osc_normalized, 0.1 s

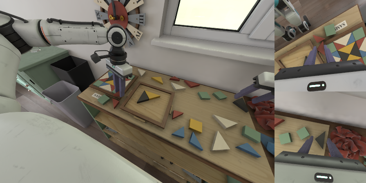R 656 -323 64, 32 1 -95, 5 -100 0, 63. L 394 268 74, -11 5 -99, 34 94 1, 33. Base. Head 27 46. Camera 141 36 424, 62 31 -72, 45 -89 0

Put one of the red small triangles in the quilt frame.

[0.000, 0.000, 0.000, 0.000, 0.000, 0.000, 0.02, 0.025, -0.112, -0.009, 0.001, -0.001, -0.165, 0.57, 0.000, 0.000, 0.000, 0.000, 0.000]
